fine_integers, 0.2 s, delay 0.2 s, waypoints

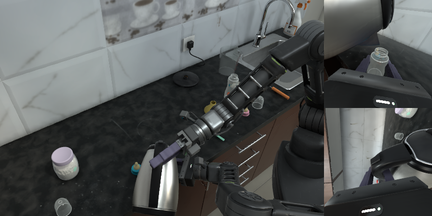R 598 84 259, 72 64 -26, 4 -41 -91, 30. L 605 -56 49, 95 -15 -26, -15 -99 0, 51. Camera 511 549 898, 11 -74 -66, -99 -15 1
59807,8391,25886,-18549,4782,-8174,3035,60527,-5648,4937,24207,-1851,18458,5109

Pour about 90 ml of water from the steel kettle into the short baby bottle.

59728,7878,26389,-18501,4788,-8197,28,60540,-5705,4987,24126,-1922,18480,4129
